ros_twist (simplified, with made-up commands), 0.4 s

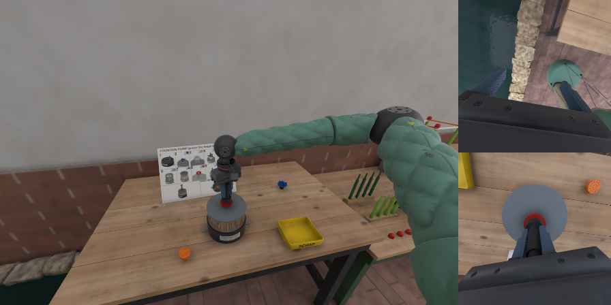R 662 -120 196, 0 0 -100, -34 94 0, 21. L 387 578 342, 0 0 -100, 0 -100 0, 110. Base. Camera 148 -16 640, 88 -19 -44, -21 -98 0

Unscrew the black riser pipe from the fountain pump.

right_twist: {linear: {x: 0.000, y: 0.000, z: 0.000}, angular: {x: 0.00, y: 0.00, z: -0.03}}
right_gripper: {position: 0.034}
left_twist: {linear: {x: 0.000, y: 0.000, z: 0.000}, angular: {x: 0.00, y: 0.00, z: 0.00}}
left_gripper: {position: 0.110}
cmd_vel: {linear: {x: 0.000, y: 0.000}, angular: {z: 0.000}}
